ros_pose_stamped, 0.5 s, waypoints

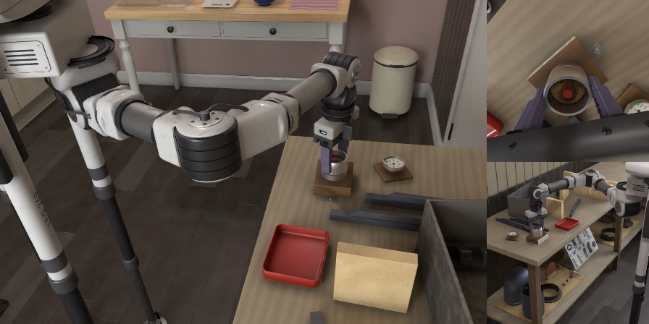R 734 40 867, 0 1 -100, 61 79 1, 58. Base. Camera 609 -795 1489, -8 80 -59, 100 5 -7
pose: {position: {x: 0.7344, y: 0.0395, z: 0.8671}, orientation: {x: -0.323, y: -0.946, z: -0.004, w: 0.002}}
gripper: {position: 0.0577}
base: {forward: 0.0000, left: 0.0000, turn_left: 0.000}

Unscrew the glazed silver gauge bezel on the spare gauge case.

pose: {position: {x: 0.7358, y: 0.0394, z: 0.8670}, orientation: {x: 0.140, y: -0.990, z: -0.002, w: -0.003}}
gripper: {position: 0.0478}
base: {forward: -0.0001, left: 0.0000, turn_left: 0.000}
